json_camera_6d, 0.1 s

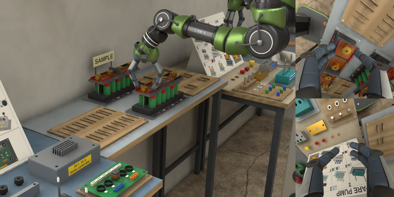R 395 -317 1936, -2 93 36, -76 22 -62, 26, tips 0 -22 145, 12 21 146, -12 21 147. L -8 -51 1492, -2 93 37, -99 -8 15, 45, tips 0 31 145, 12 -31 146, -12 -31 146. Base. Camera 1463, 2 -93 -37
{"right": {"position": [0.395, -0.317, 1.936], "rotation": [0.653, 0.282, -0.703, -0.757, 0.218, -0.616], "gripper": 0.026, "thumb": [0.000, -0.022, 0.145], "index": [0.012, 0.021, 0.146], "middle": [-0.012, 0.021, 0.147]}, "left": {"position": [-0.008, -0.051, 1.492], "rotation": [-0.168, 0.360, -0.918, -0.986, -0.079, 0.150], "gripper": 0.045, "thumb": [0.000, 0.031, 0.145], "index": [0.012, -0.031, 0.146], "middle": [-0.012, -0.031, 0.146]}, "base": [0.000, 0.000, 0.000]}

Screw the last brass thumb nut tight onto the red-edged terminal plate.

{"right": {"position": [0.395, -0.317, 1.936], "rotation": [0.653, 0.283, -0.703, -0.757, 0.218, -0.616], "gripper": 0.026, "thumb": [0.000, -0.022, 0.146], "index": [0.012, 0.021, 0.146], "middle": [-0.012, 0.021, 0.146]}, "left": {"position": [-0.012, -0.050, 1.492], "rotation": [0.075, 0.368, -0.927, -0.997, 0.010, -0.077], "gripper": 0.043, "thumb": [0.000, 0.029, 0.145], "index": [0.012, -0.030, 0.146], "middle": [-0.012, -0.030, 0.146]}, "base": [0.000, 0.000, 0.000]}
